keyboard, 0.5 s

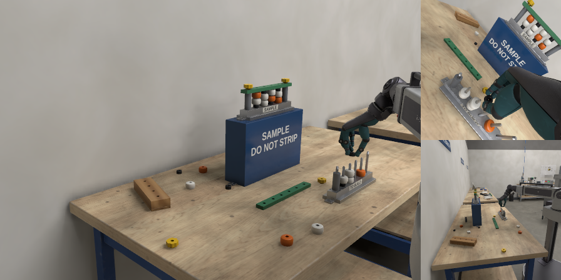R 454 389 1251, 0 100 0, -87 0 49, 14, tips 15 32 123, 21 60 122, 4 61 123, -12 55 119, -28 57 108. Base. Camera 526, 0 27 96, 100 0 0

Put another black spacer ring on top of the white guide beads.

> a5 f23 s3 x14
